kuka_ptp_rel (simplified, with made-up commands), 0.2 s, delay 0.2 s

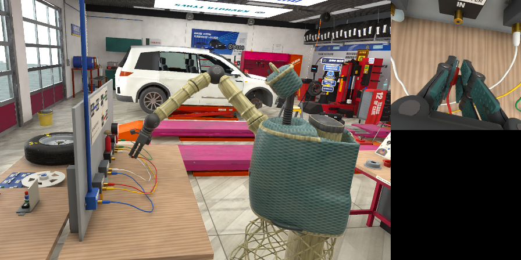R joints 138 18 27 100 113 32 51, 864 -137 143, 45 4 -89, 11 -99 0, 12. Torso joints 517. Base. Camera 359 1366 725, 10 -96 -26, -99 -11 6

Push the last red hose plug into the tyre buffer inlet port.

PTP_REL {A1 -0.72, A2 0.20, A3 0.60, A4 -0.76, A5 0.00, A6 0.08, A7 -1.80}
GRIP(0.0)
